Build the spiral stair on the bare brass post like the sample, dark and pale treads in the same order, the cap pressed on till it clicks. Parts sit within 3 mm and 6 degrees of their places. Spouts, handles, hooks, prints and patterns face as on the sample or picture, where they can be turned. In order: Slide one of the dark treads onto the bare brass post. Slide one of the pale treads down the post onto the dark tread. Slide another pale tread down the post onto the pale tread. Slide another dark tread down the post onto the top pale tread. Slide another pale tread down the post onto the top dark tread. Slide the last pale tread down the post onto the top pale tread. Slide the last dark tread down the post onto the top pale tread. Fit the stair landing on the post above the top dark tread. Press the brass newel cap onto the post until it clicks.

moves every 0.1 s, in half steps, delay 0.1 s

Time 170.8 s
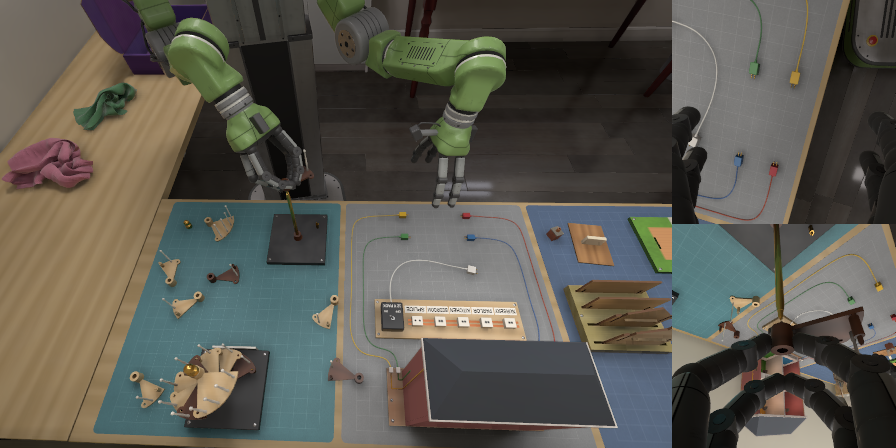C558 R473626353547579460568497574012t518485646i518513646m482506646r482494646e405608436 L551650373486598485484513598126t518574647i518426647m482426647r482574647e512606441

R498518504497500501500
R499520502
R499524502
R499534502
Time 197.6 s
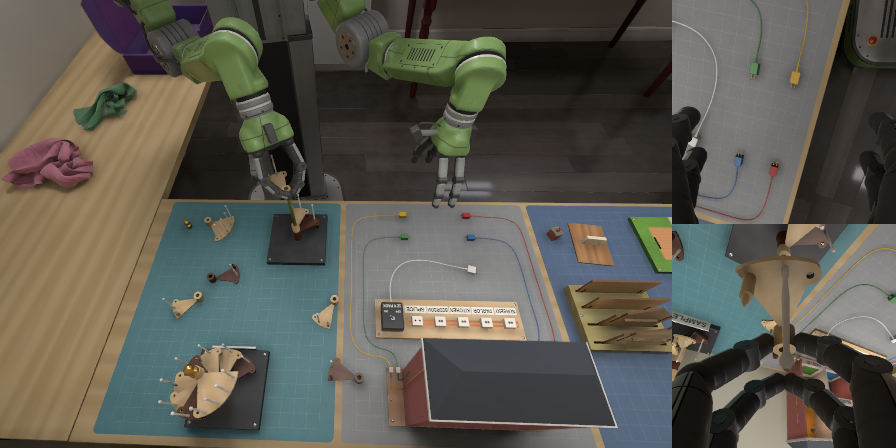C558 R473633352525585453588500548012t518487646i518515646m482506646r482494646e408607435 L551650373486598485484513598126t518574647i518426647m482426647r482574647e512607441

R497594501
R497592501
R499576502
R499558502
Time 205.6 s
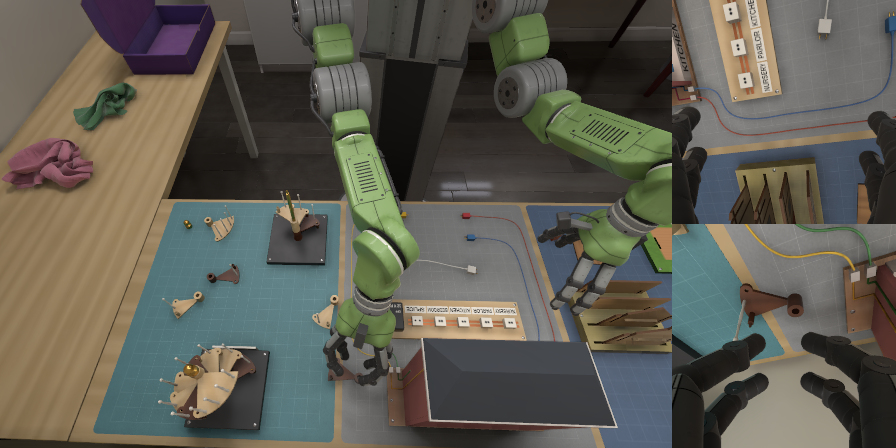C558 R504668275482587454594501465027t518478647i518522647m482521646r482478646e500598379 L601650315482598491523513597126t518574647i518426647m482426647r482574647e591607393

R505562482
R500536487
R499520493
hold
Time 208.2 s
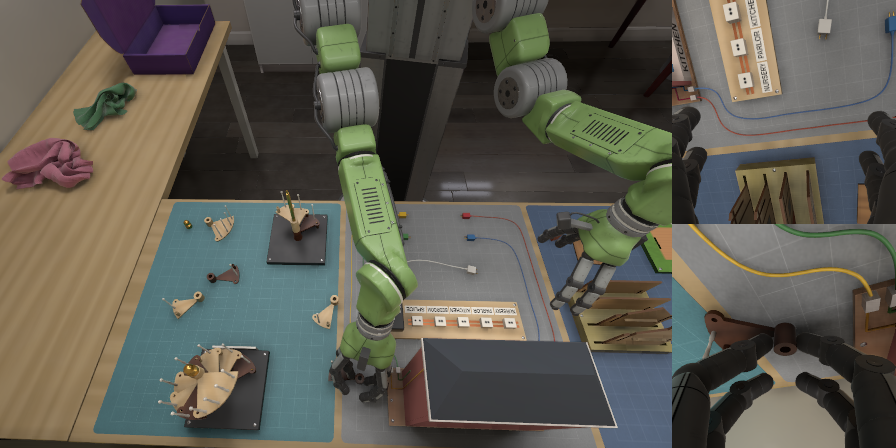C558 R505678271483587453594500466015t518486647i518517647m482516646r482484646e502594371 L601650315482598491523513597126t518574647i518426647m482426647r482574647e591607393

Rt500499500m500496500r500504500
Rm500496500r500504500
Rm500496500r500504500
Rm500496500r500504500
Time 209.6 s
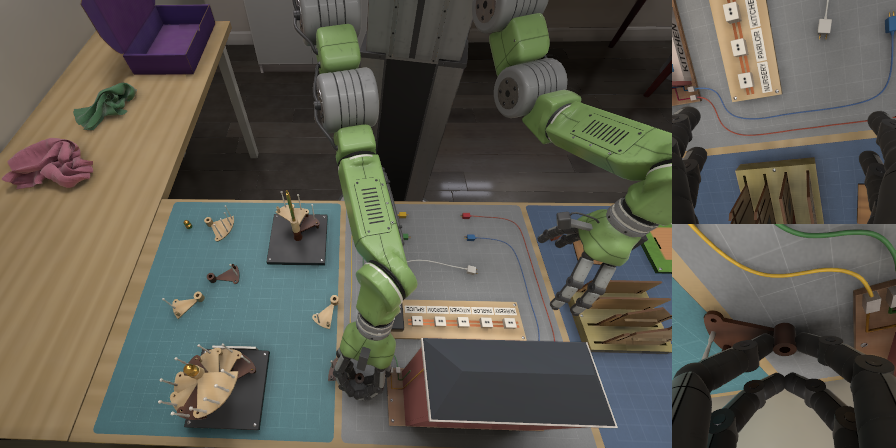C558 R505678271483587453594500466013t518486646i518516646m482506646r482494646e502594371 L601650315482598491523513597126t518574647i518426647m482426647r482574647e591607393

R495474513
R491450525500502500500
R484430546i500493498
R477422563500502500500t500506498i500492497m500494497r500507497
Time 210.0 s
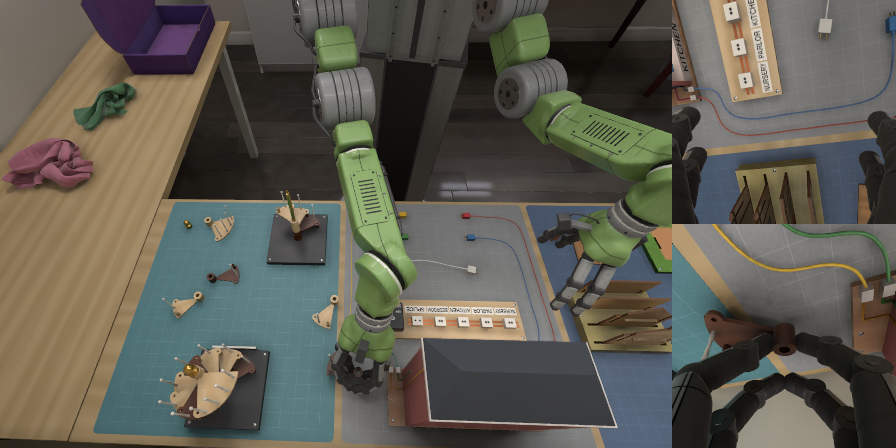C558 R503670275482587453594500465013t518486646i518515646m482506646r482494646e500598379 L601650315481598491523513597126t518574647i518426647m482426647r482574647e591607393

R471424575500502500500i500491497m500492497r500508497
R469428579t500507497i500489496m500491496r500509496
R466432579502502501500t500508496i500488495m500490495r500511495
R463434580502504501500t500509497i500487495m500488495r500512495
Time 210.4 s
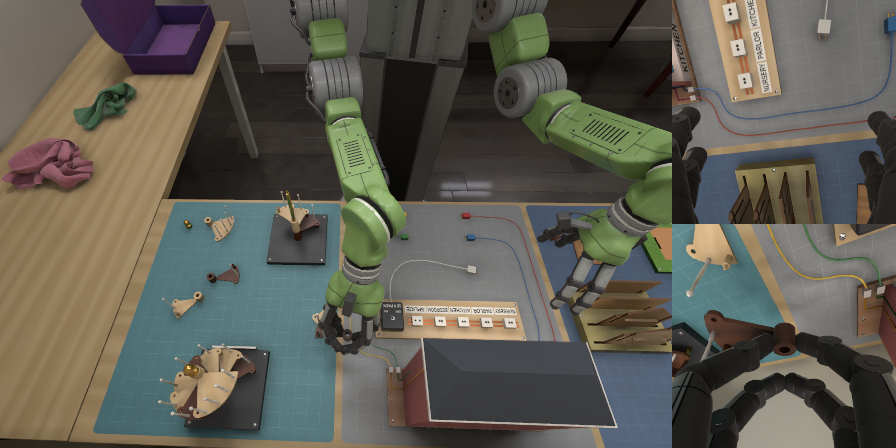C558 R497655291482586453593500464012t518487646i518515646m482506646r482494646e496603396 L601650315481598491523513597126t518574647i518426647m482426647r482574647e591607393

R461436581t500509497
R460440583e483508568
R457440584502502501500e484508567
R456444585502504501500
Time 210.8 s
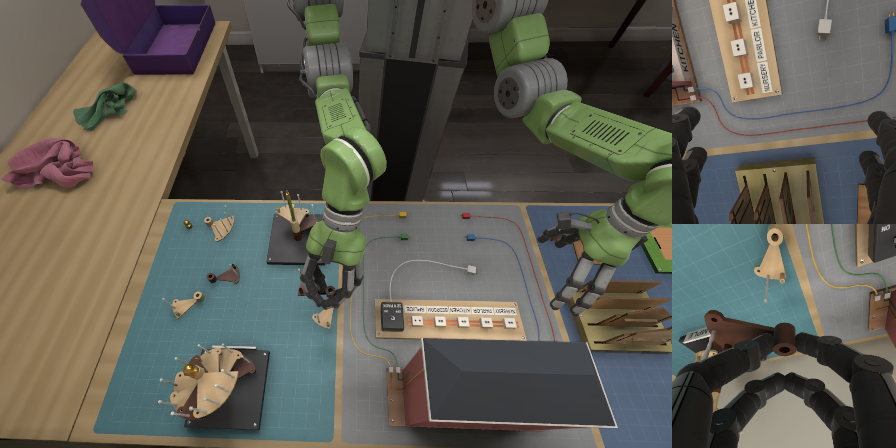C558 R490643307481586453593500463012t518487646i518515646m482506646r482495646e492605411 L601650315481598491523513597126t518574647i518426647m482426647r482574647e591607393

R454446584
R453448586502504501500
R452450588
R451454590
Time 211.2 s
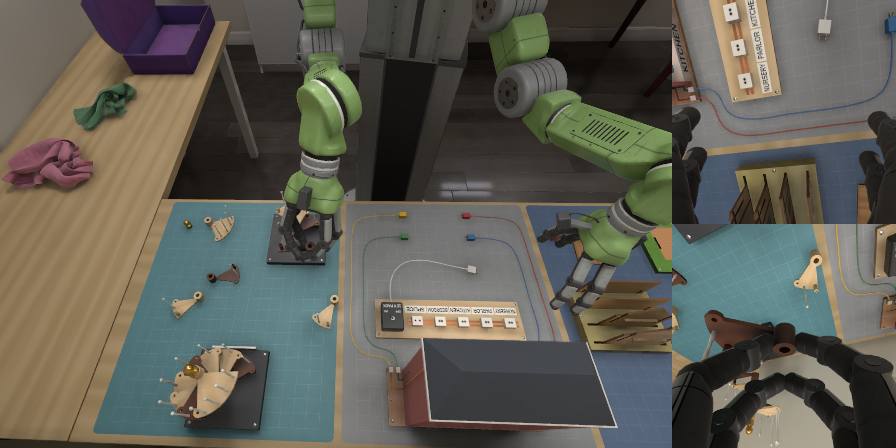C558 R480632324480586454592501461012t518487646i518515646m482506646r482495646e490604426 L601650315482598491523513597126t518574647i518426647m482426647r482574647e591607393

R452462592502502501500
R456470594502504501500
R465482590e505506571 Le500498500
R475492580
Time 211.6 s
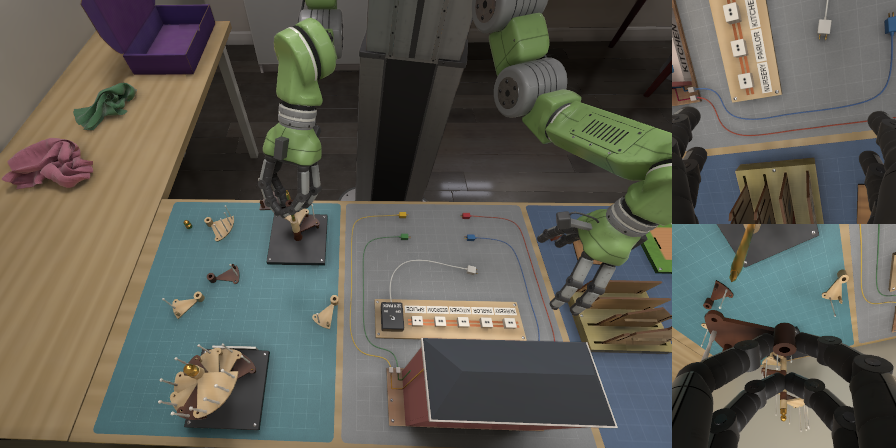C558 R472625343479586454592501460012t518487646i518515646m482506646r482495646e490603442 L601650315482598491523513597126t518574647i518426647m482426647r482574647e591607393

R485500560502502501500
R492502539
R496504520t500507496i500489496m500491495r500510495
Rt500505498i500493498m500495497r500506497
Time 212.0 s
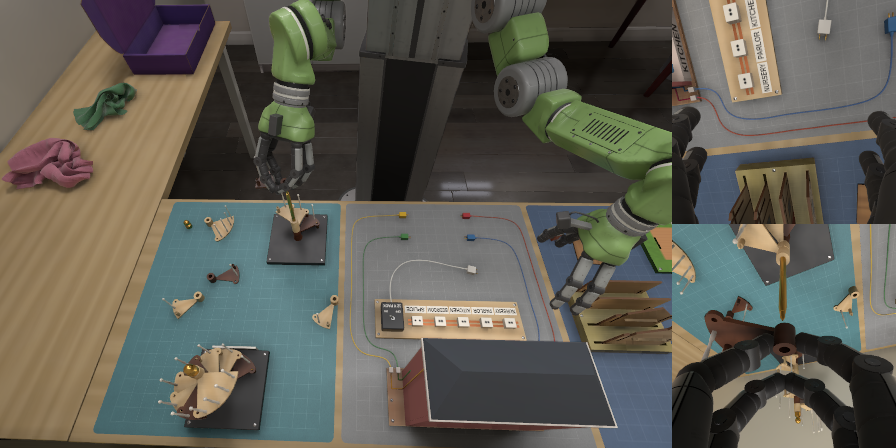C558 R470626352479587455591501459012t518487646i518515646m482506646r482495646e491603450 L601650315482598491523513597126t518574647i518426647m482426647r482574647e591607392

Rt500504498i500495498m500496498r500504498
Rt500504499
hold
hold
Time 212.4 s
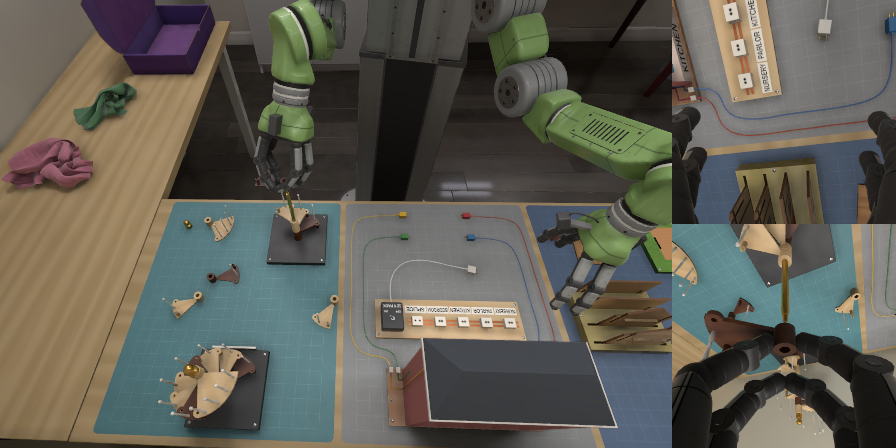C558 R470626352478587455591502459013t518486646i518516646m482507646r482494646e491603450 L601650315482598491523513597126t518574647i518426647m482426647r482574647e591607393

hold
R502500501
Re499522493
hold
R499500502
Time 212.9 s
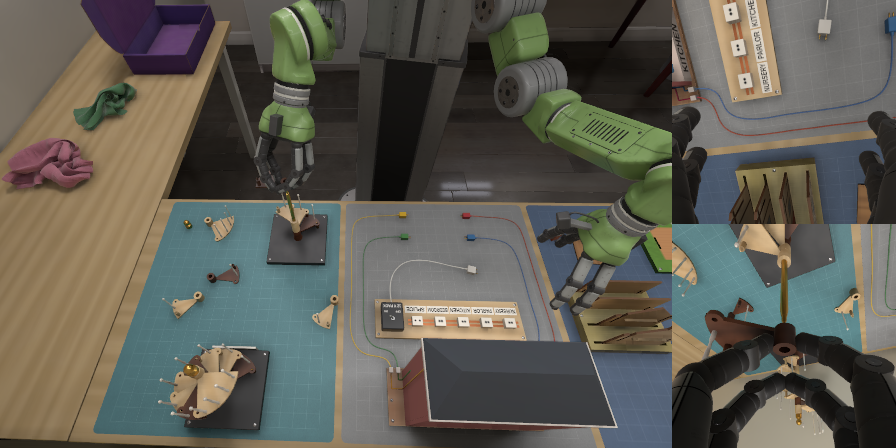C558 R470626352478587455591502459013t518486647i518516646m482507646r482494646e491604449 L601650315482598491523513597126t518574647i518426647m482426647r482574647e591607393

hold
R499504502501500503500
R499508502500502504500
R498514504
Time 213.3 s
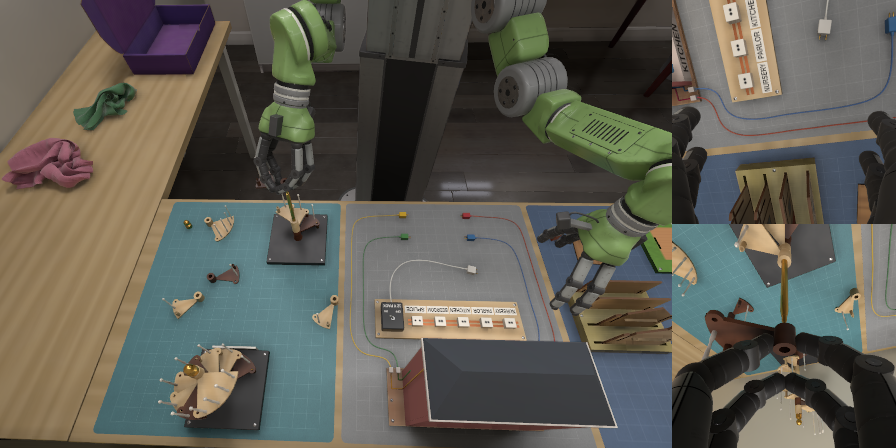C558 R470627352477587456591503459013t518486647i518516646m482507646r482494646e491605449 L601650315482598491523513597126t518574647i518426647m482426647r482574647e591607393

R499518502
R499522502
R499528502
R499540502
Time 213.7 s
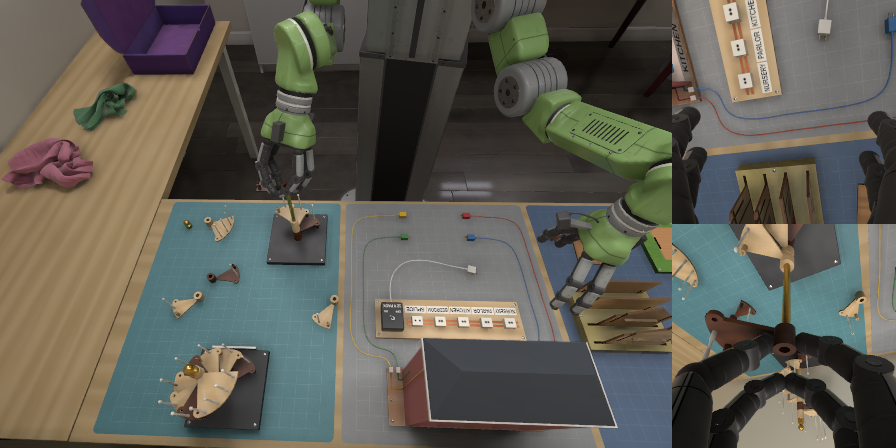C558 R470631352476586455591503458013t518486647i518516646m482507646r482494646e491606451 L601650315482598491523513597126t518574647i518426647m482426647r482574647e591607393

R499560502
R501572503
R500576504
R498568504t500505498i500493498m500494498r500506497
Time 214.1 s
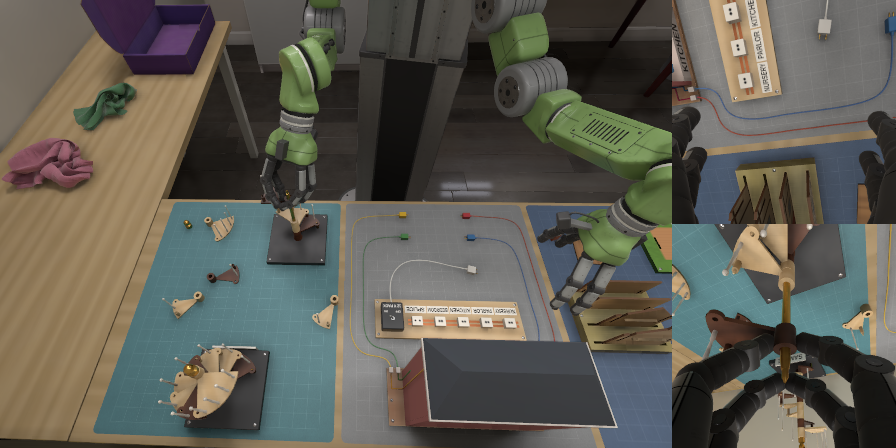C558 R470643352476586456591504458013t518487646i518516646m482507646r482494646e491609454 L601650315482598491523513597126t518574647i518426647m482426647r482574647e591607393

R499554502t500506498i500491498m500493497r500507497
R499538502t500507497i500489497m500491496r500509496
R501524503t500505498i500491497m500493497r500507497
R500514504t500503498i500494498m500495498r500504498
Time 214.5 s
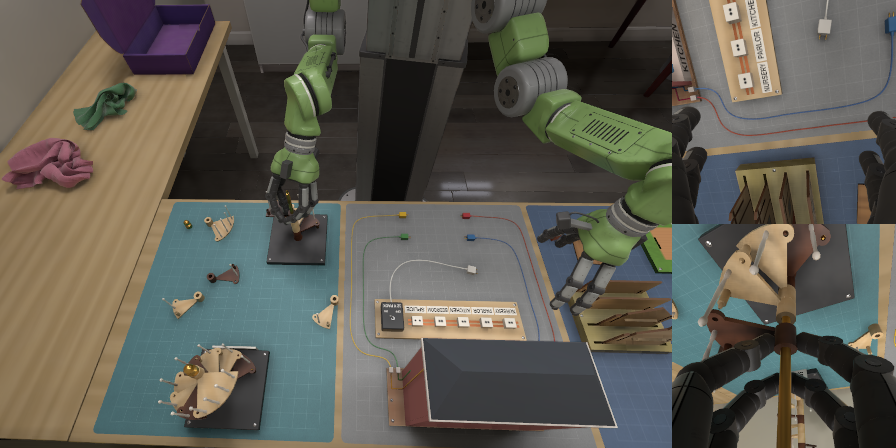C558 R470654352476586456591503458013t518487646i518516647m482506646r482495646e491611456 L601650315482598491523513597126t518574647i518426647m482426647r482574647e591607393

R499508502
R499506502
Rt500504499
hold
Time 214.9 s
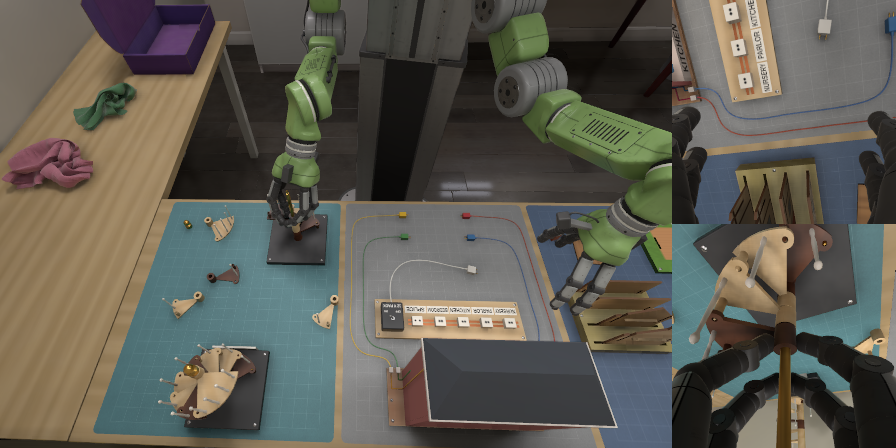C558 R470656352476586455591503458013t518487646i518516647m482506646r482494646e491611456 L601650315482598491523513597126t518574647i518426647m482426647r482574647e591607393

hold
hold
hold
R499502502t500503499i500496499m500497499r500503499
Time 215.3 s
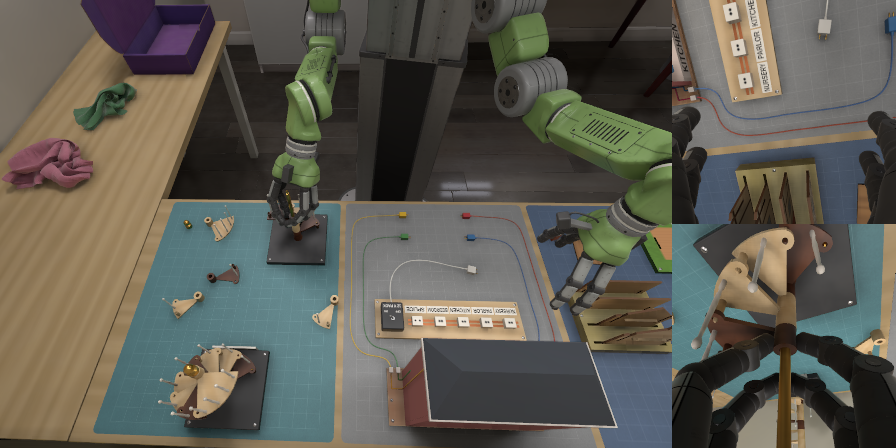C558 R470656352476586455591503458013t518487646i518516647m482506646r482494646e491611456 L601650315482598491523513597126t518574647i518426647m482426647r482574647e591607393

Rt500501500i500499500m500499500r500501500
Rt500499500i500501500m500501500r500499500
Rt500498500i500501500m500501500r500499500
Rt500497500i500502500m500502500r500498500
R499500502t500497500i500502500m500503500r500497500
R498492499t500492501i500506500m500509500r500491500
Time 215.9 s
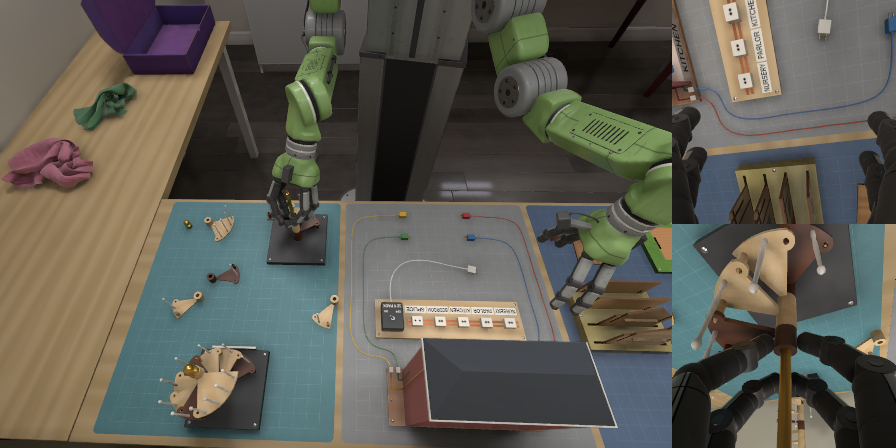C558 R470656352476586456591504458018t518485646i518518647m482509646r482492646e491611456 L601650315482598491523513597126t518574647i518426647m482426647r482574647e591607393

R498478495t501489500m500512500r500487500
R497458480498498499500t501493500i500503499m500511500
R494446465t500499500
R479452446497496501500
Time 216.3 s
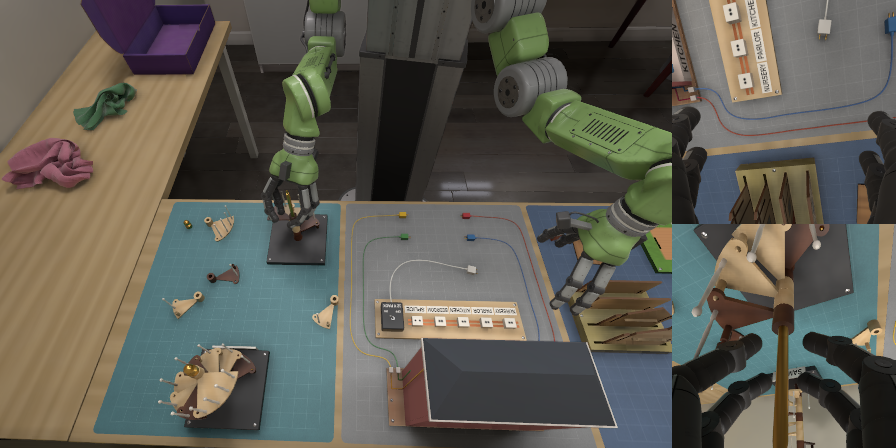C558 R469649348477586455591503459031t519476646i518523646m482520646r482480646e491611451 L601650315482598491523513597126t518574647i518426647m482426647r482574647e591607393

R462466432497496501500i500499500
R439488433496494500500t500501500r500499500
R422506442
R411520454496496500500
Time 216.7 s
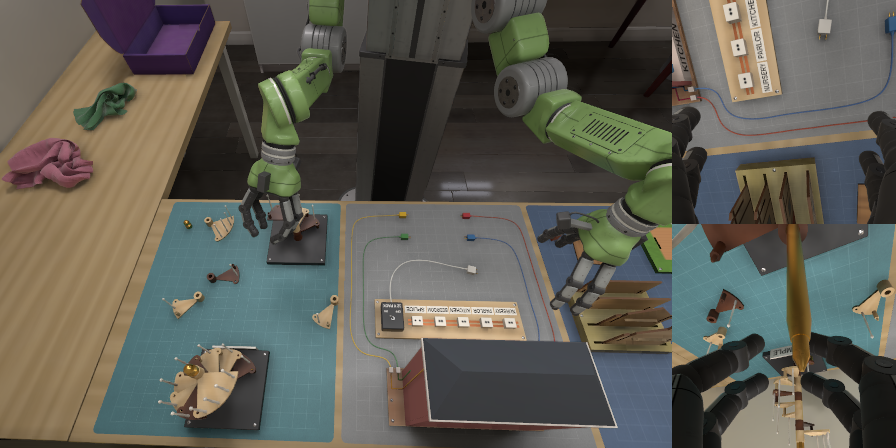C558 R458646334479585452593502462028t518478647i518522646m482522646r482478646e490612436 L601650315482598491523513597126t518574647i518426647m482426647r482574647e591607393

R408524464496496500500
R406528472496494500500
R404532475
R405536478497496501500
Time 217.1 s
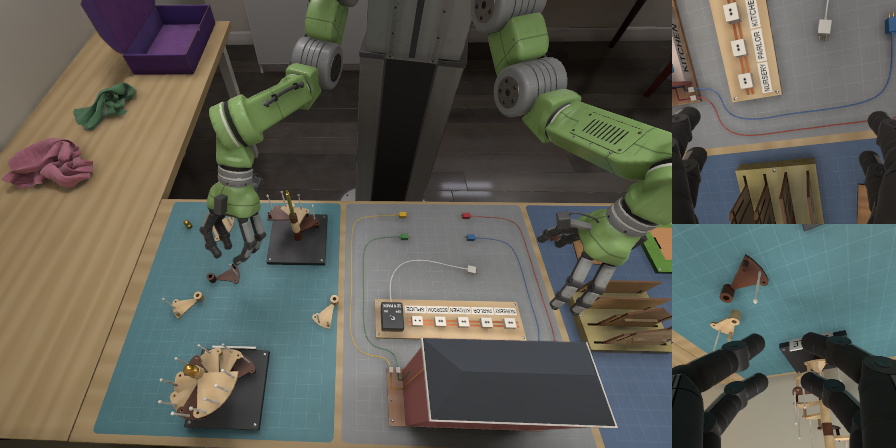C558 R439651327481584450594501465028t518478647i518522646m482522646r482478646e485613426 L601650315482598491523513597126t518574647i518426647m482426647r482574647e591607393

R408540480497496501500
R418540483495496502500
R432540486
R454534489497498501500
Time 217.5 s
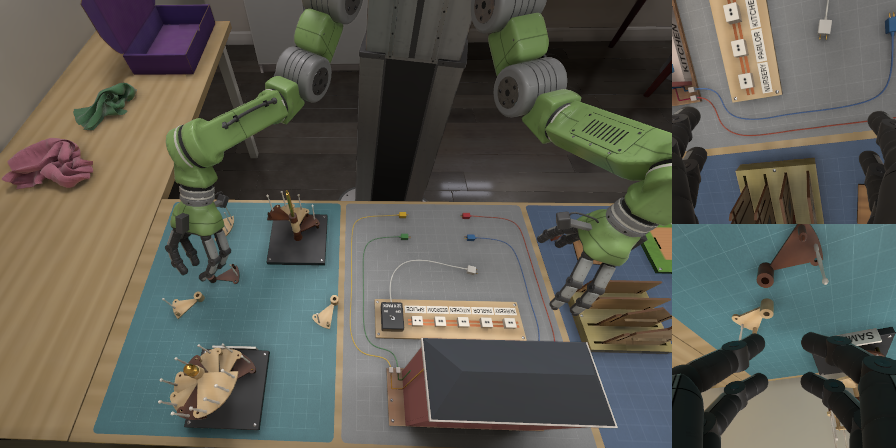C558 R422660323482583447595500468028t518478647i518522646m482522646r482478646e478614418 L601650315482598491523513597126t518574647i518426647m482426647r482574647e591607393

R473528490
R489516494
R500506500
hold
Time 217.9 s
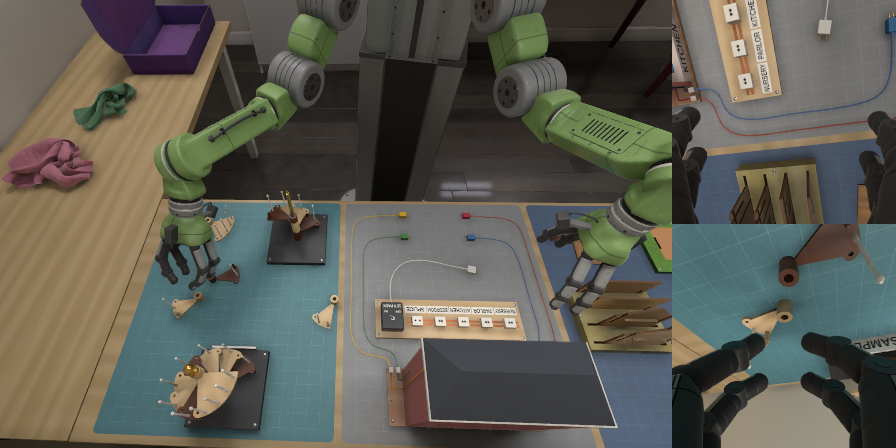C558 R418663321483583447595500469028t518478647i518522646m482522646r482478646e475614416 L601650315482598491523513597126t518574647i518426647m482426647r482574647e591607393

hold
hold
hold
R493536483
R489570467
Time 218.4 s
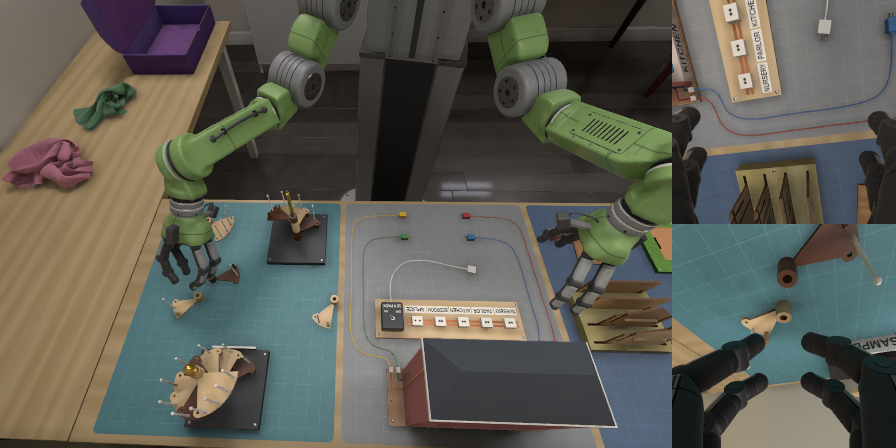C558 R418664321482583447595500469028t518478647i518522646m482522646r482478646e475615415 L601650315482598491523513597126t518574647i518426647m482426647r482574647e591607393

R489576467
R493554476
R497528489
hold
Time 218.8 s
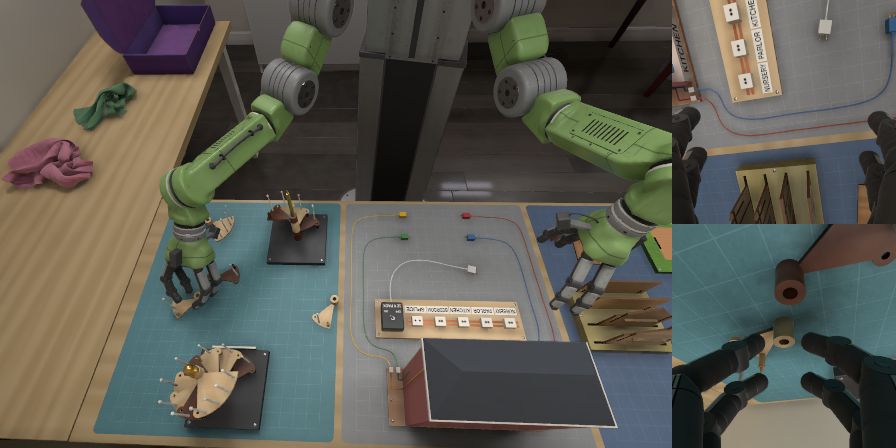C558 R416677314483583447595500469028t518478647i518522646m482522646r482478646e472615410 L601650315482598491523513597126t518574647i518426647m482426647r482574647e591607393

hold
hold
hold
hold
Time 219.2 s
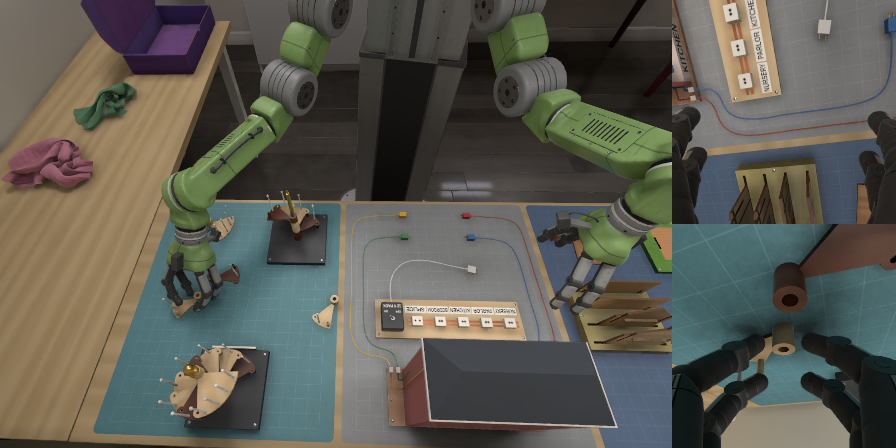C558 R416678314483583447595500469028t518478647i518522646m482522646r482478646e472615410 L601650315482598491523513597126t518574647i518426647m482426647r482574647e591607393

R500500500
R500498500
hold
hold
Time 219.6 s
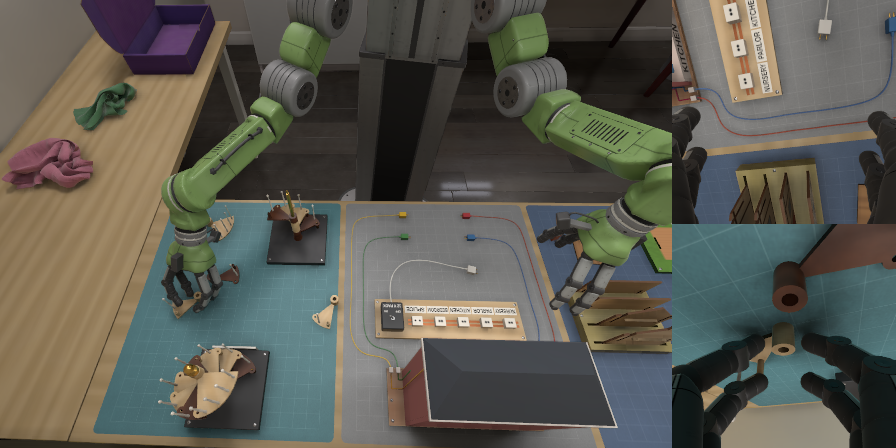C558 R416678314483583447595500469028t518478647i518522646m482522646r482478646e472615410 L601650315482598491523513597126t518574647i518426647m482426647r482574647e591607393

hold
Rt500503500i500498500m500498500r500502500
Rt500505500i500496500m500496500r500504500
Ri500496500r500504500
Rt500505500i500496500m500496500r500504500
Rt500505500i500496500m500496500r500504500
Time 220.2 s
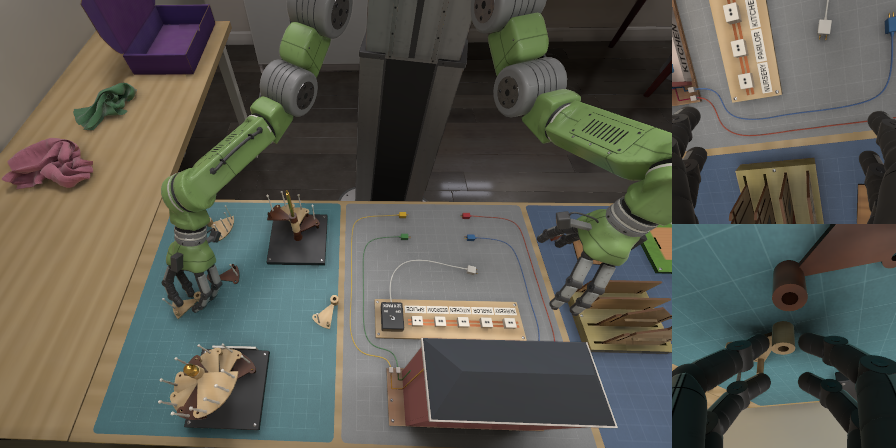C558 R416678314483583447595500469020t518483647i518518646m482518646r482482646e472615410 L601650315482598491523513597126t518574647i518426647m482426647r482574647e591607393

Rt500505500i500496500m500496500r500504500
Rt500505500i500496500m500496500r500504500
Rt500499500i500501500m500496500r500505500
Rm500496500
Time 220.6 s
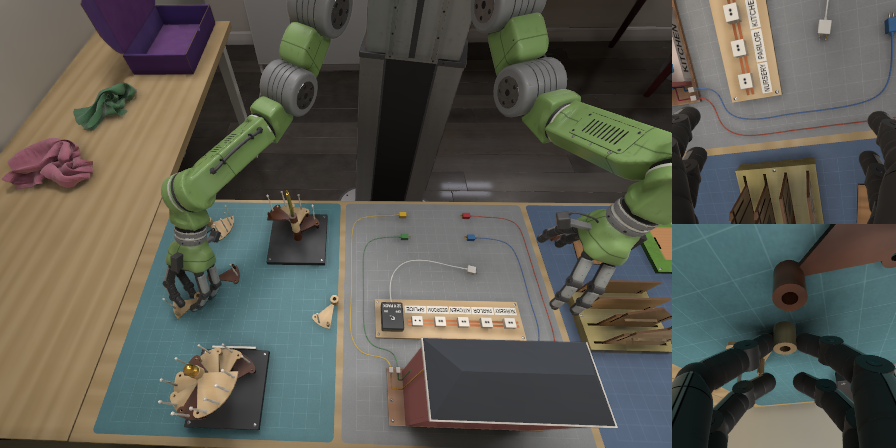C558 R416678314483583447595500469014t518487647i518517647m482514646r482486646e472615410 L601650315482598491523513597126t518574647i518426647m482426647r482574647e591607393

Rm500496500r500505500
Rm500496500r500505500
Rm500496500r500505500
Rm500496500r500505500
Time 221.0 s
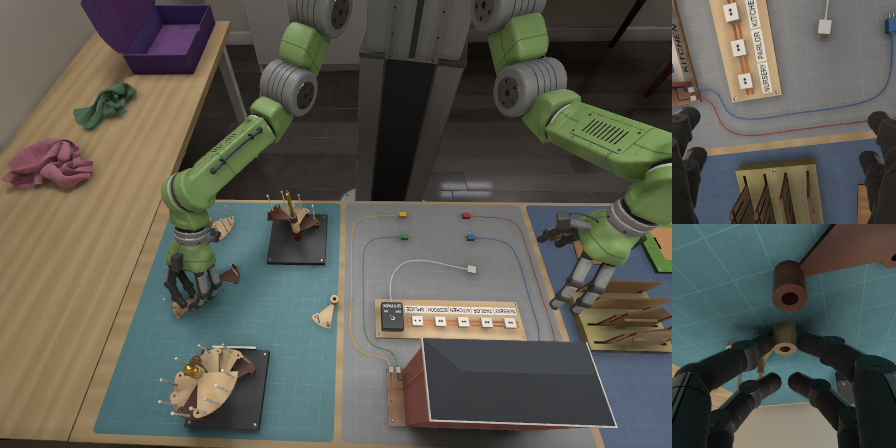C558 R416678314483583447595500469017t518485647i518518647m482509646r482491647e472615410 L601650315482598491523513597126t518574647i518426647m482426647r482574647e591607393

Rm500496500r500504500
Rt500503499i500497499m500498499r500502499
Rt500507498i500491498m500493497r500507497
Rt500505500i500495500m500497500r500502500
Rt500502499i500497499m500497499r500504498
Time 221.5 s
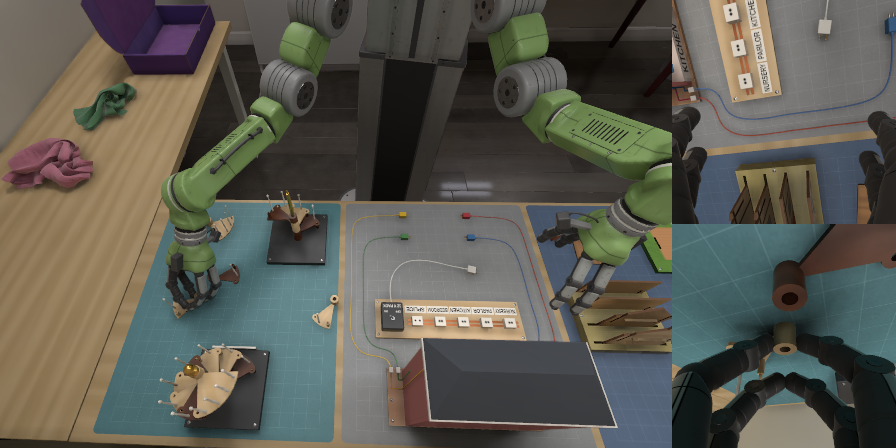C558 R416678314483583447595500469013t518487647i518516647m482507647r482494647e472615410 L601650315482598491523513597126t518574647i518426647m482426647r482574647e591607393

Rt500505498i500492497m500492497r500509496
Rt500508496i500487494m500487493r500514493
Rt500509496m500487493r500514493
Rt500509496i500487495m500486493r500514493
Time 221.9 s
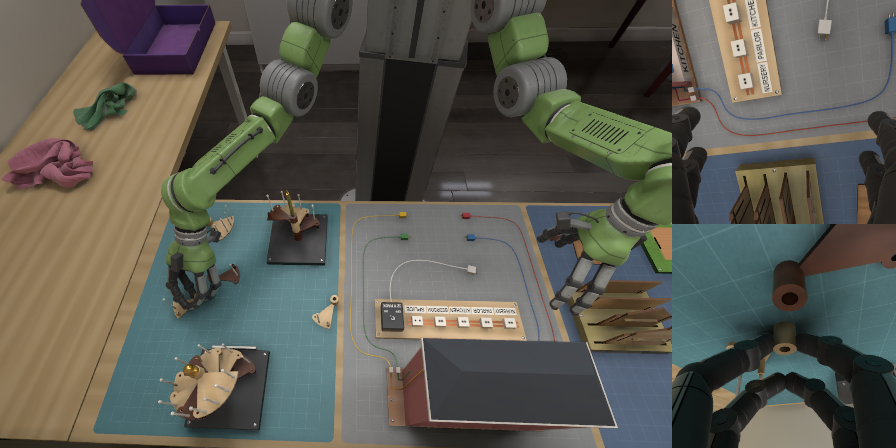C558 R416678314483583447595500469012t518487646i518515646m482506646r482495646e472615410 L601650315482598491523513597126t518574647i518426647m482426647r482574647e591607393

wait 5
R501498503
hold
hold
hold
R512474502
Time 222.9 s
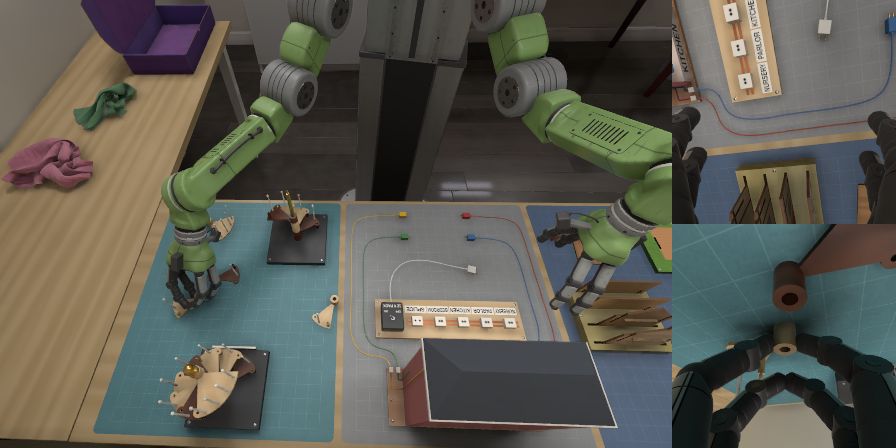C558 R416678314483583447595500469012t518487646i518515646m482506646r482495646e472615410 L601650315482598491523513597126t518574647i518426647m482426647r482574647e591607393

R527448505499504502500
R548426512499506502500
R567420518500508500500
R579418522500510500500
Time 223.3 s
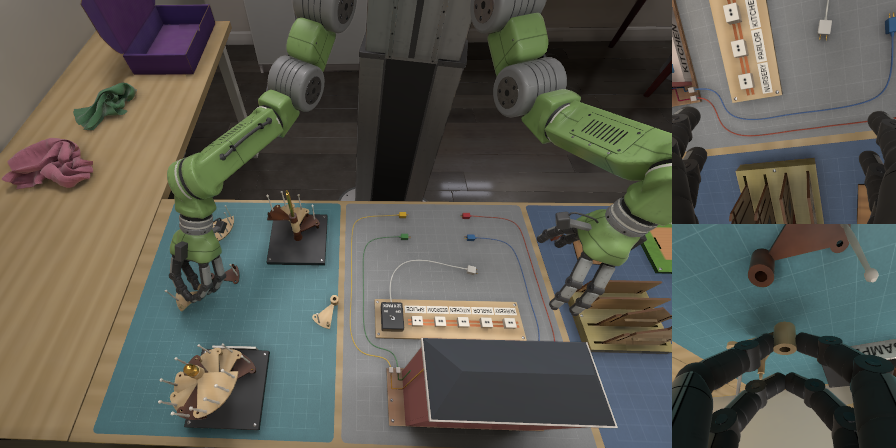C558 R425665316480583447594501465012t518487646i518515646m482506646r482495646e478615415 L601650315482598491523513597126t518574647i518426647m482426647r482574647e591607393

R581420528500510500500
R578422533500510500500
R575422538499510502500
R572424544500510500500
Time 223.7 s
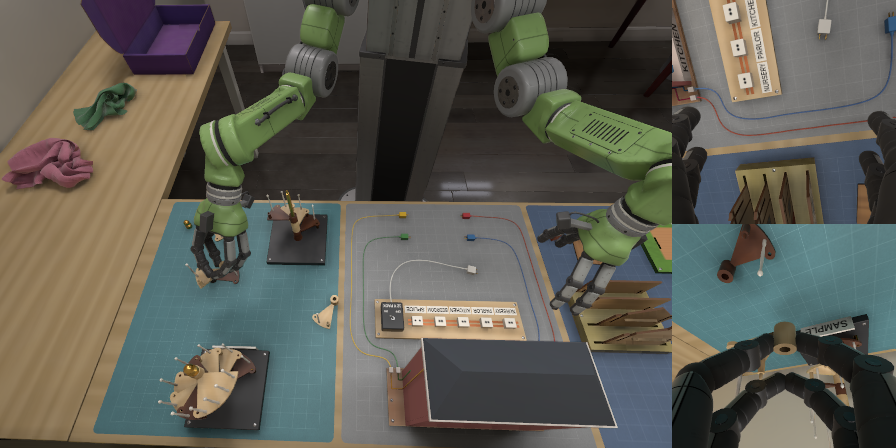C558 R441648322475582449591501458012t518487646i518515646m482506646r482495646e485613424 L601650315482598491523513597126t518574647i518426647m482426647r482574647e591607393

R568422551500510500500
R562424561500510500500
R559428568500510500500
R556436578500510500500
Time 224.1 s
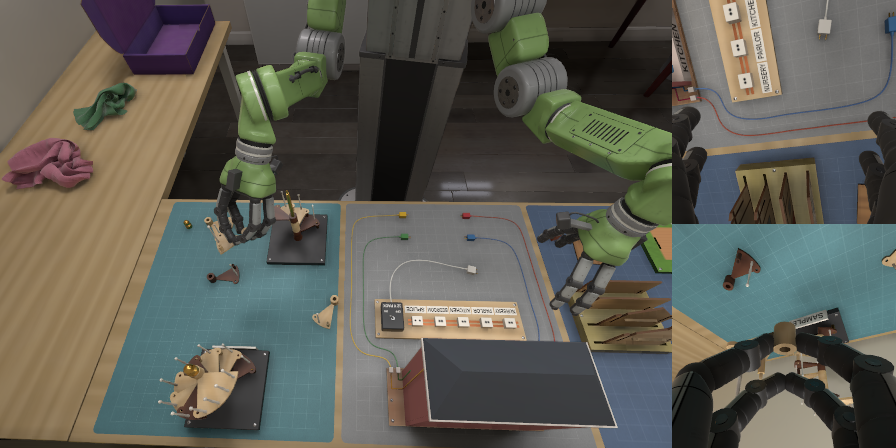C558 R454633334471581450587502451012t518487646i518515646m482506646r482495646e490609435 L601650315482598491523513597126t518574647i518426647m482426647r482574647e591607393

R554446581500510500500
R557466576502508501500e502490563
R557484563502506501500
R547498544
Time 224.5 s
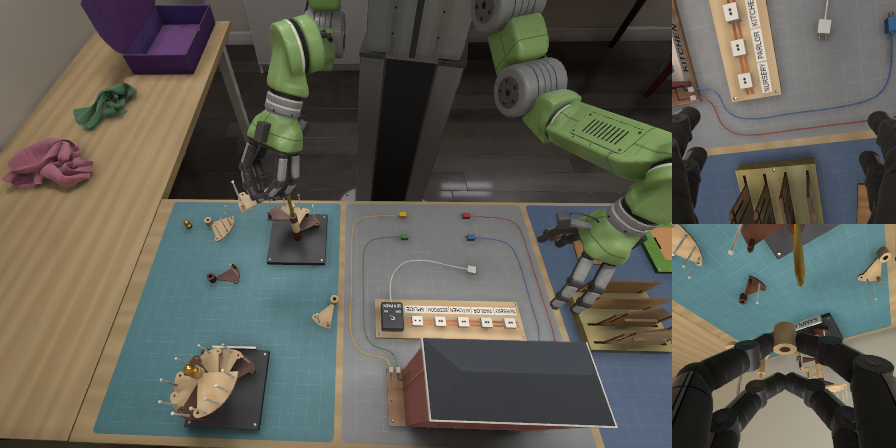C558 R466625349467581452584503446012t518487646i518515646m482506646r482495646e490607449 L601650315482598491523513597126t518574647i518426647m482426647r482574647e591607392

R531502526501502498500
R517504511501502498500
hold
R501502503
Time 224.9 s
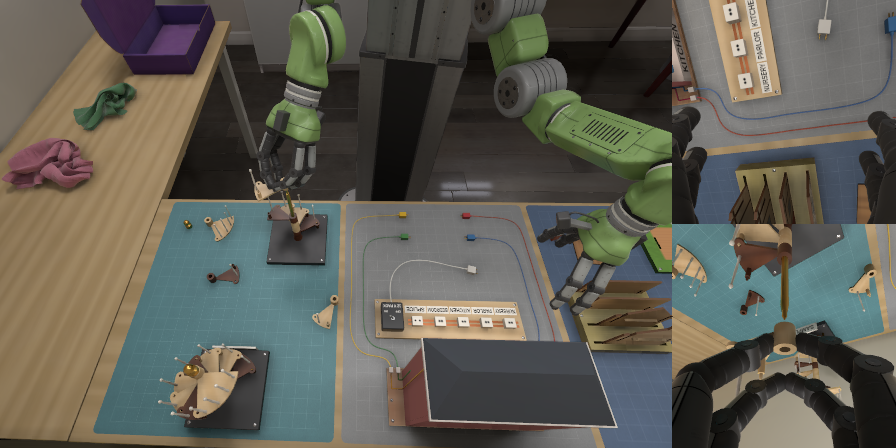C558 R470625352467581452584502445012t518487646i518515646m482506646r482495646e489606452 L601650315482598491523513597126t518574647i518426647m482426647r482574647e591607392

hold
hold
R499506502
R496514503499500497500
R496518503
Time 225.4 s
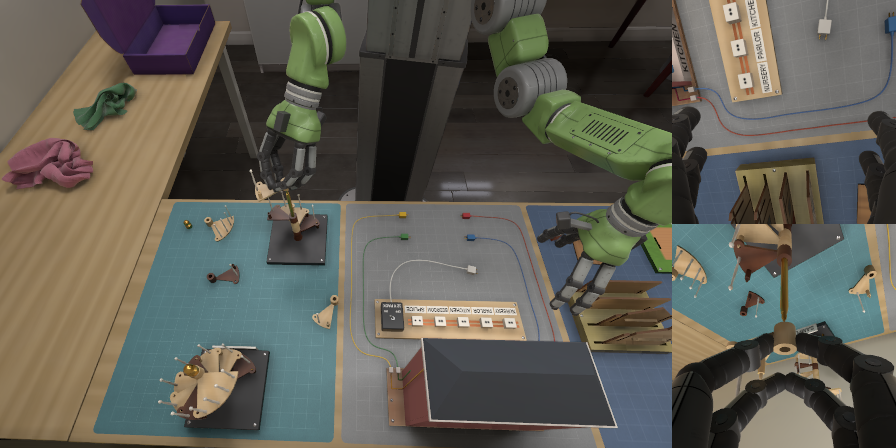C558 R470626352467582453584502445012t518487646i518515646m482506646r482495646e489606453 L601650315482598491523513597126t518574647i518426647m482426647r482574647e591607392

R499520502
R502524501
R501534503
R499558502
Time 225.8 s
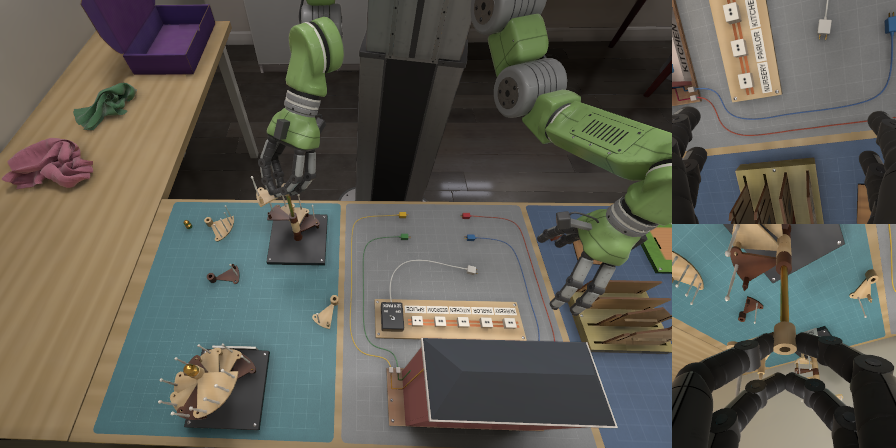C558 R470631352468582452584501445012t518487646i518515646m482506646r482495646e489607454 L601650315482598491523513597126t518574647i518426647m482426647r482574647e591607392

R499578502
R499576502
R501558503
R500536504
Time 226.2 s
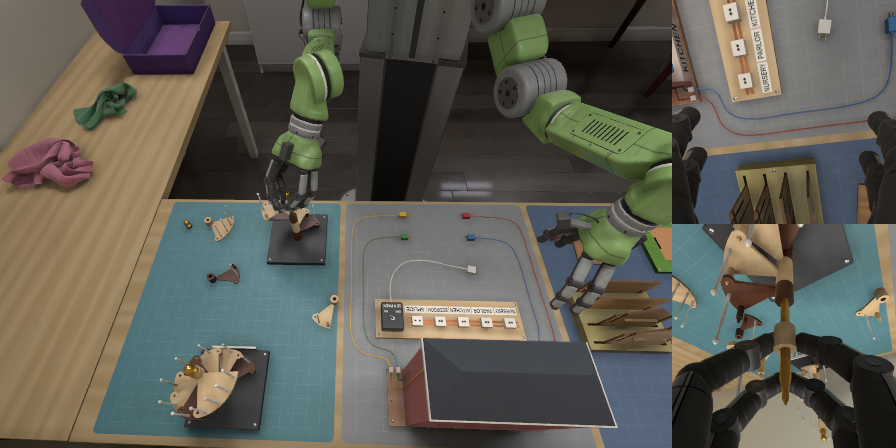C558 R469646352468582452584501445012t518487646i518515646m482506646r482495646e489610457 L601650315482598491523513597126t518574647i518426647m482426647r482574647e591607392

R501520503
R499512502
R499508502
R499504502
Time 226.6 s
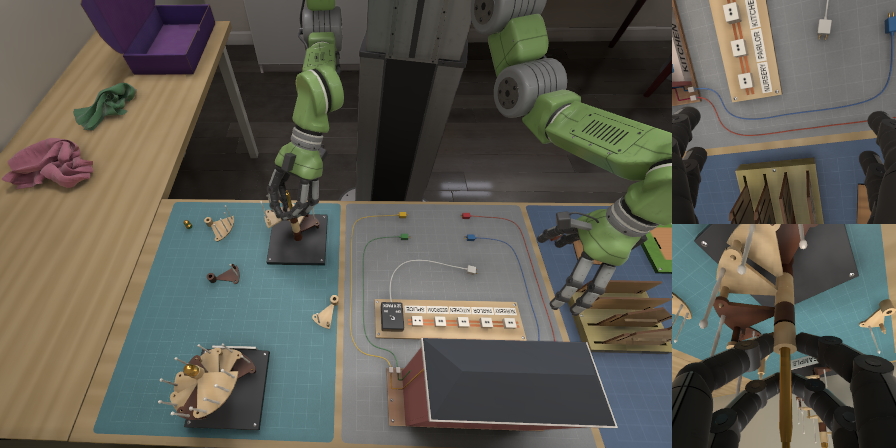C558 R469650352468582452584501445012t518487646i518515646m482506646r482495646e489610458 L601650315482598491523513597126t518574647i518426647m482426647r482574647e591607392

hold
hold
Rt500507498i500490497m500490496r500511496
R499502502t500502499i500497499m500496499r500504499
Rt500499500i500501500m500501500r500499500
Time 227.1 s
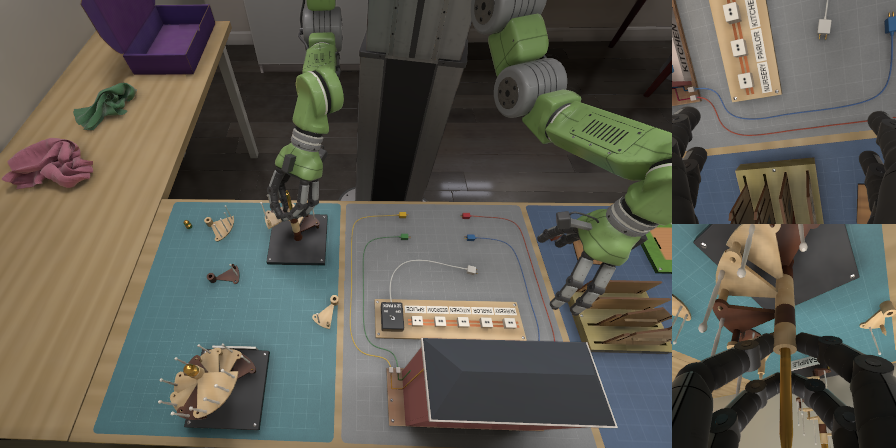C558 R469650352468582452584501445012t518487646i518515646m482506646r482495647e489610458 L601650315482598491523513597126t518574647i518426647m482426647r482574647e591607392

Rt500499500i500501500
Rt500498500i500502500m500502499r500498499
Rt500498500i500502500r500498500
R499488502t500494500i500505500m500507500r500493500e499508497
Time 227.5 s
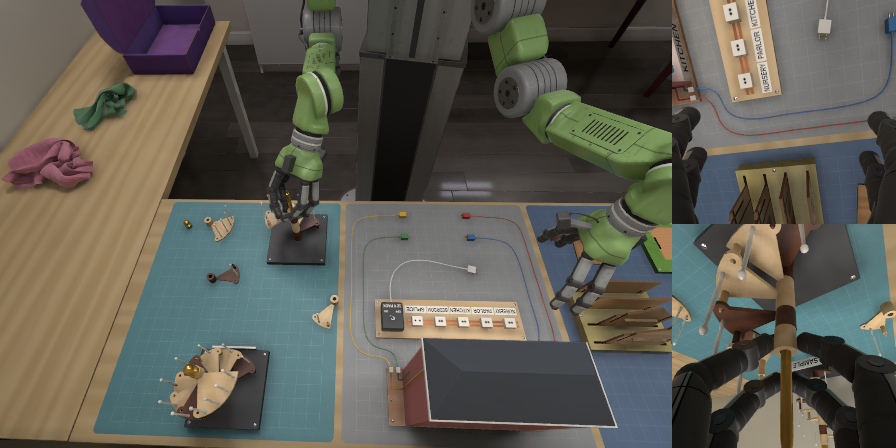C558 R469651352468582452584501445017t518485646i518518646m482508646r482493646e489611458 L601650315482598491523513597126t518574647i518426647m482426647r482574647e591607392

R500476500t500492500i500508500m500513500r500486500e499510493 Le500502500
R499466497t500495500i500506500r500487500e499504488
R496458491i500502500e502496480
R492448477i500498500e503498461
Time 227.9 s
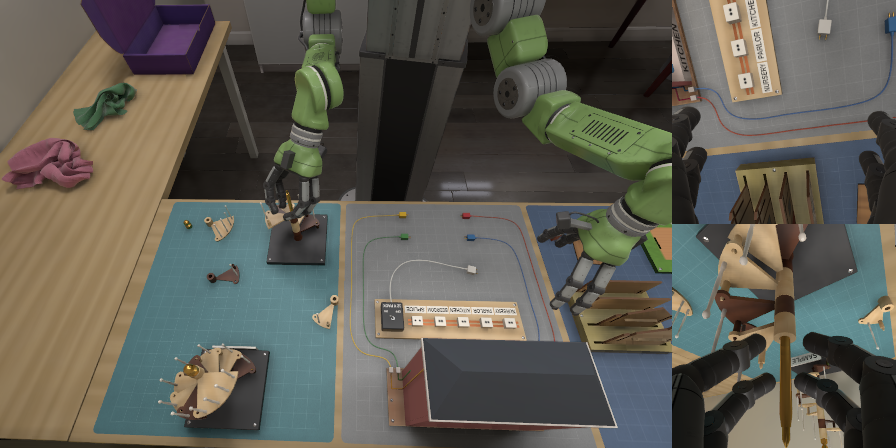C558 R469646352468582452584501445030t518478647i518524647m482519646r482481647e489611456 L601650315482598491523513597126t518574647i518426647m482426647r482574647e591607392

R491444459
R500462434
R515488417504500497500
R536516417
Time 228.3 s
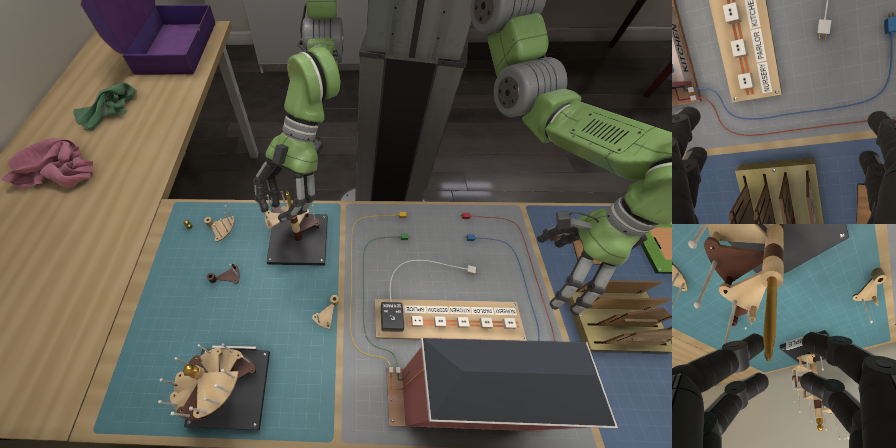C558 R469637341468582452584501445028t518478647i518522646m482521646r482478647e489612440 L601650315482598491523513597126t518574647i518426647m482426647r482574647e591607393

R552534428504500497500
R567548443505498496500
R572552455503498495500
R575558463503498495500
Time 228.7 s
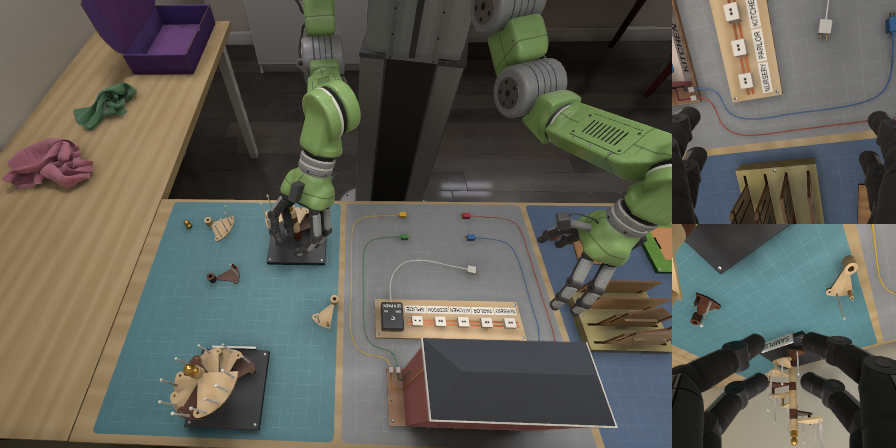C558 R480645326470584456584501445028t518478647i518522646m482521646r482478647e490613427 L601650315482598491523513597126t518574647i518426647m482426647r482574647e591607393

R572562468
R563560473502500496500
R548558478502500496500
R527548483502498496500
